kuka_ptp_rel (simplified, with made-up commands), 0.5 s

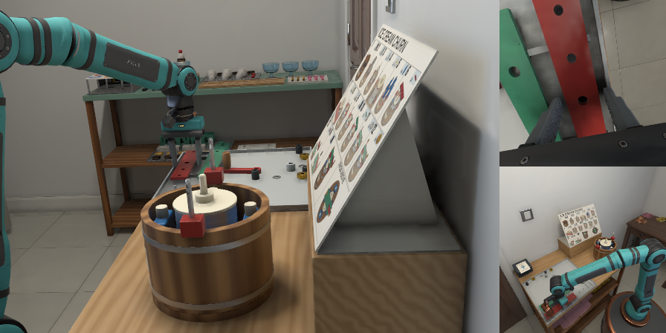R joints -77 8 105 0 68 -30, 211 634 830, 0 0 -100, -96 -29 0, 58. Camera 930 -628 1284, -37 87 -32, 93 37 -7

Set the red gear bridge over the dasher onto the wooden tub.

PTP_REL {A1 0.16, A2 -0.60, A3 -1.02, A4 0.03, A5 1.69, A6 -0.15}
GRIP(33.6)
